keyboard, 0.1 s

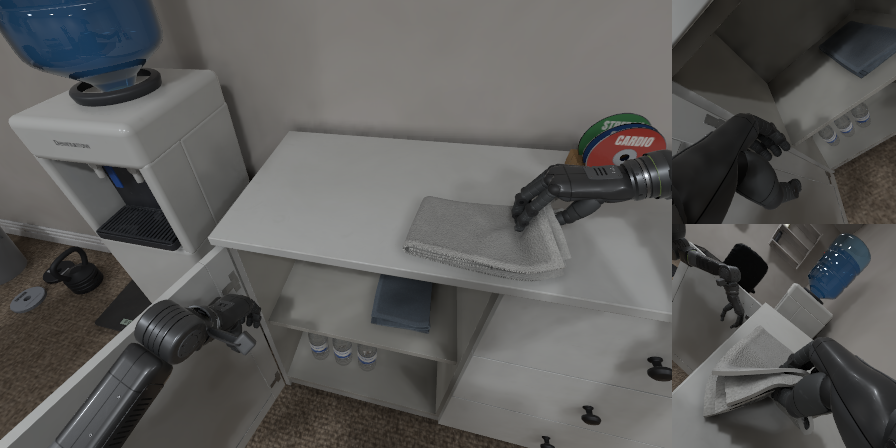R 298 383 388, -42 90 11, -87 -44 23, 3, tips 18 41 124, 23 59 127, 5 58 125, -12 49 120, -27 52 109. L -219 606 328, 0 100 0, -26 0 -97, 40, tips 15 -20 124, 21 -74 126, 4 -75 125, -12 -75 122, -27 -77 109. Camera 790, -4 68 73, 100 6 0

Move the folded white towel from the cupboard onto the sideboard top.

R> d5 f4 s1 x3
